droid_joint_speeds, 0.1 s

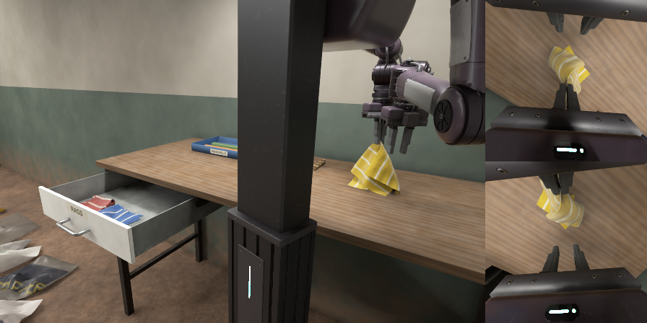R joints -7 12 -40 117 30 -101 -39, 344 -62 1005, 4 6 -100, 77 -64 0, 27. L joints 83 17 -110 93 -65 -5 36, 414 22 1007, -5 -6 -100, -77 64 0, 3. Torso joints 944. Base. Camera -515 -378 1202, 62 73 -28, 76 -65 0

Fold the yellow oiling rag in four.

[-0.05, 0.02, 0.03, 0.04, 0.00, 0.01, -0.03, 0.75, 0.08, -0.01, 0.06, -0.05, -0.08, 0.10, -0.03, 1.00, 0.000, 0.000, 0.000, 0.00]
